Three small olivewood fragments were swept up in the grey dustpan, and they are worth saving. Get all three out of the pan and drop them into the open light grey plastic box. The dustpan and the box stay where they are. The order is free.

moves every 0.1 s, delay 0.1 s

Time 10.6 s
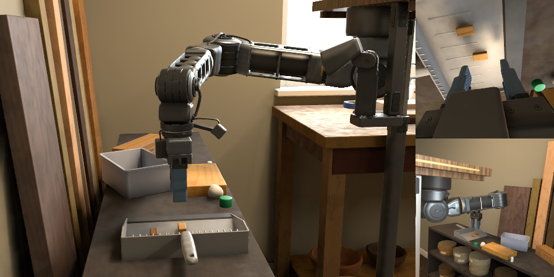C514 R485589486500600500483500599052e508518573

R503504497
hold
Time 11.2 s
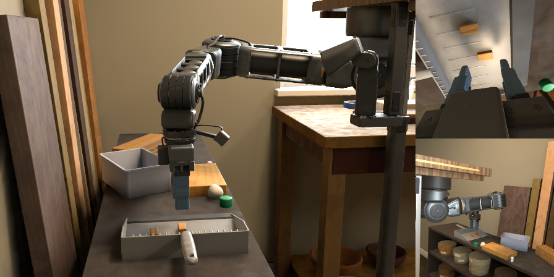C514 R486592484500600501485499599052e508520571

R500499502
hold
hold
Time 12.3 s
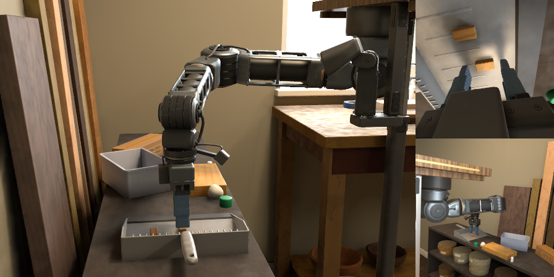C514 R486603485500600500485500599052e507526570

R500507501500500500460
R500502501
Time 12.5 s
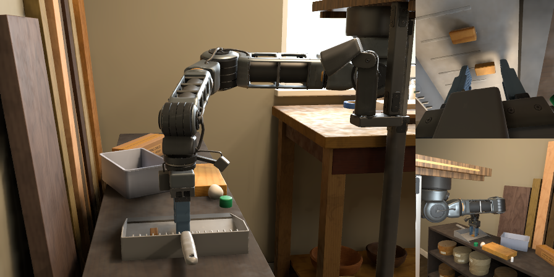C514 R486606484500600500485500599047e507528570

R501499500500500500460
R501498500499500500466
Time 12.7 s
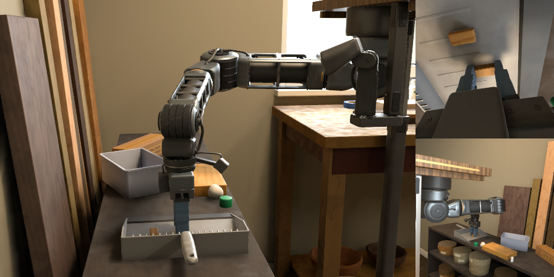C514 R485606485500600500485500599034e507528570

hold
hold
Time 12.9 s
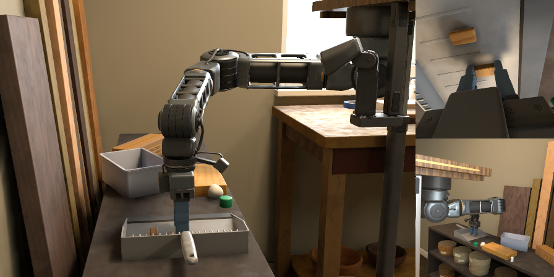C514 R486606484500600499485501599033e507528570

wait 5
R502498500
hold
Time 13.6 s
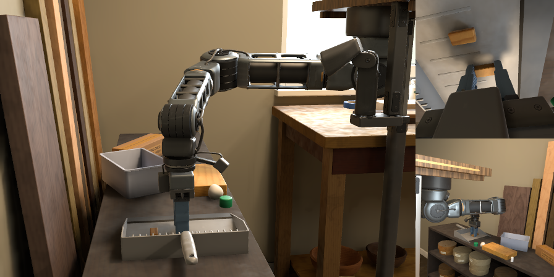C514 R486606484500600499485501599033e507528571

hold
hold
R500493500
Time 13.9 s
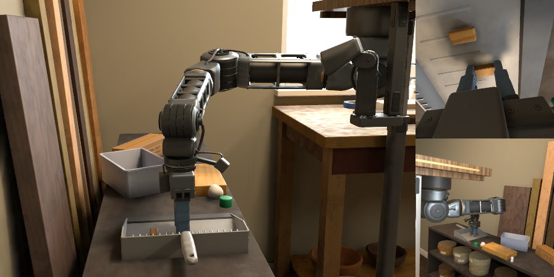C514 R486606484500600499485501599033e507528571

R500485501
R498473506
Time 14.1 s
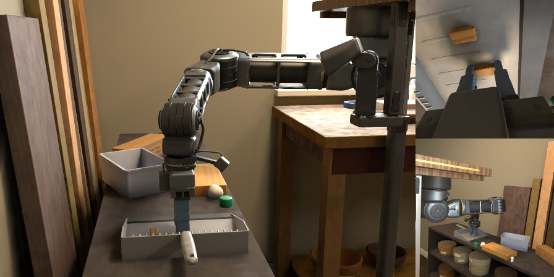C514 R486605484500600499485501599033e507528571

R495464512
R490462523500498500500
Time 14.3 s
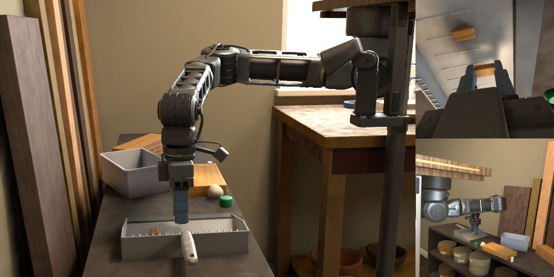C514 R485599486500600499485501599033e507525572

R484464533501497500500
R481472542501496500500
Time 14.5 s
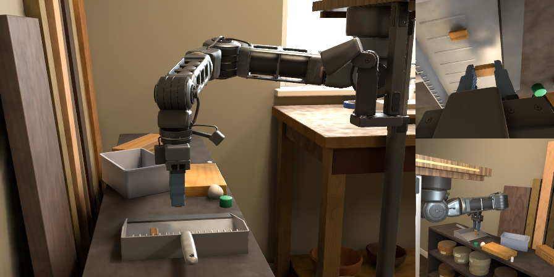C514 R482591491500600499484501599033e508521576

R479479545500495500500
R478486548500495500500
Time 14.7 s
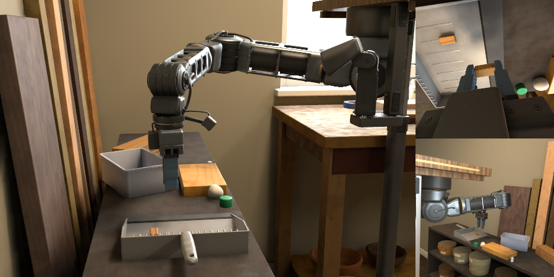C514 R478586500500600500481500598033e510517582

R477490549500495500500
R477492548500495500500
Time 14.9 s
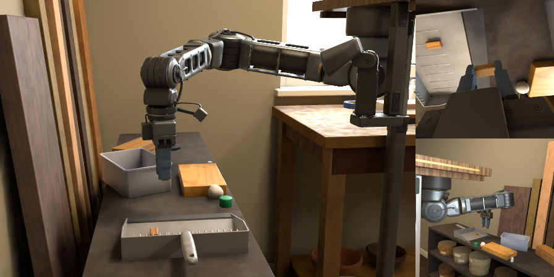C514 R473583510500600500477500597033e512516590

R477492549500495500500
R477491549501494500500
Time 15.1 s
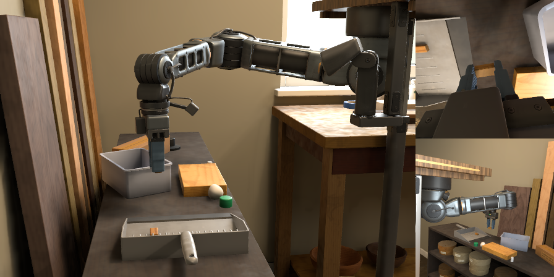C514 R468582520500600500473500596033e514516596

R477491549501494500500
R477492548500495501500
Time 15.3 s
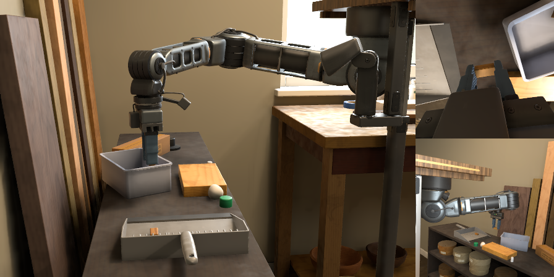C514 R463580531500600500469500595033e516515602

R477495548500495501500
R478504546500495500500
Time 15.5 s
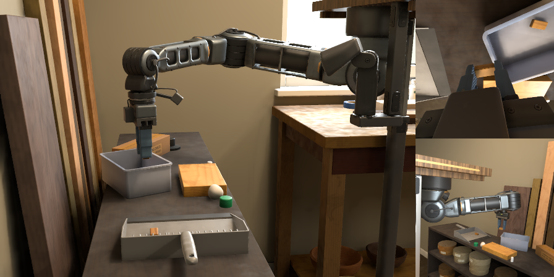C514 R458579541500600500466500594033e518515606

R480516542500495500500
R485530533501496501500
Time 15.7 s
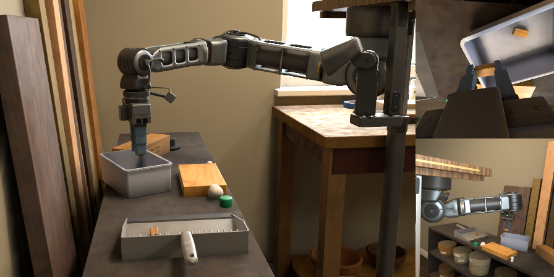C514 R453581551500600500462500592033e520516610

R490539522501496501500
R495540512
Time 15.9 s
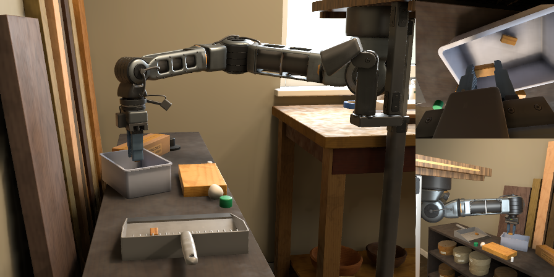C514 R450588557500600500459500591033e521520612

R498534506500499500519
R500523502
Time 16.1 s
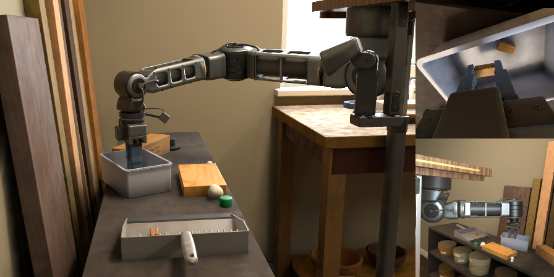C514 R448597559500600500458500591033e520526613

R501514501
R501505500
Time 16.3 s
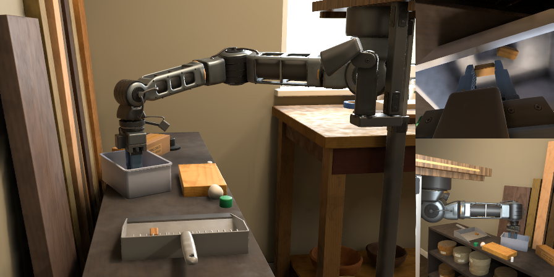C514 R448602560500600500458500591039e520529613

hold
hold
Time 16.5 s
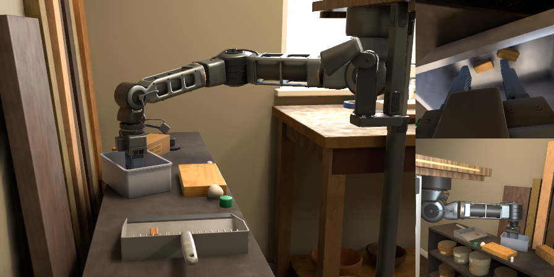C514 R448603560500600500458500591052e520530613

hold
hold
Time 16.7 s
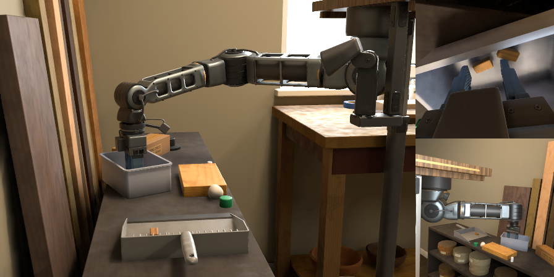C514 R448603559500600500458500591052e520530613

hold
R501492500
R501483499
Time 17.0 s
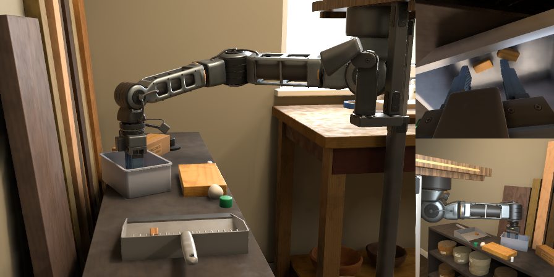C514 R448603559500600500458500591052e520530612

R502470497
R502459494
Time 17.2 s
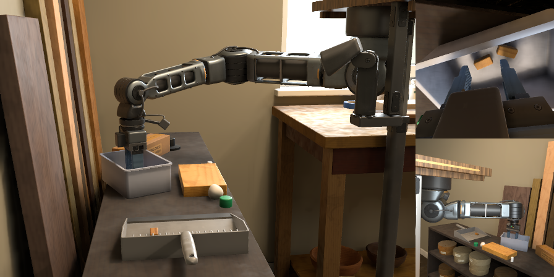C514 R448599559500600500458500591052e520528613

R504451486500502500500
R507451476500503500500
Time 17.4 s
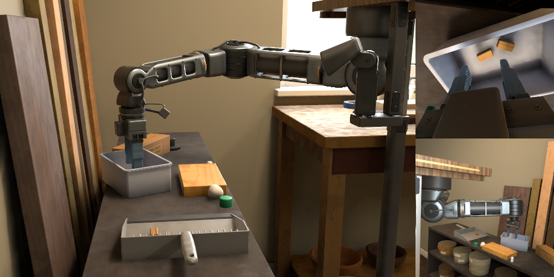C514 R449589558500600500458500591052e521524613

R511464464500503500500
R514477454500504500500
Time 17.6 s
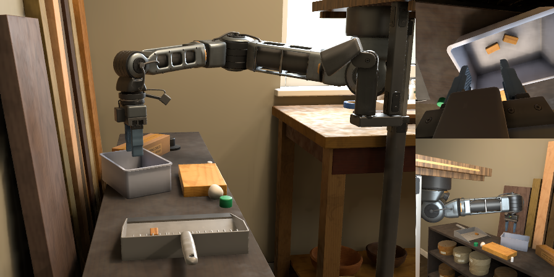C514 R450580552500600500460500592052e520518611

R516492447500505500500
R516501446500505500500
